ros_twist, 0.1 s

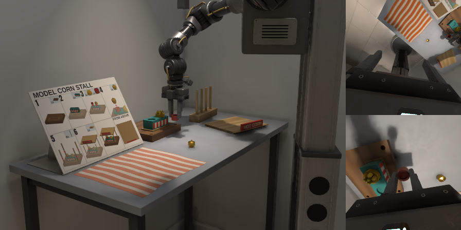R 402 -366 95, 0 0 -100, -91 42 0, 31. L 313 58 545, 0 0 -100, 0 -100 0, 110. Base. Camera 144 1375 519, 15 -96 -23, -99 -15 0

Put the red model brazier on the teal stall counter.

right_twist: {linear: {x: 0.210, y: 0.020, z: 0.064}, angular: {x: 0.00, y: 0.00, z: 0.00}}
right_gripper: {position: 0.020}
left_twist: {linear: {x: 0.000, y: 0.000, z: 0.000}, angular: {x: 0.00, y: 0.00, z: 0.00}}
left_gripper: {position: 0.110}
cmd_vel: {linear: {x: 0.000, y: 0.000}, angular: {z: 0.00}}
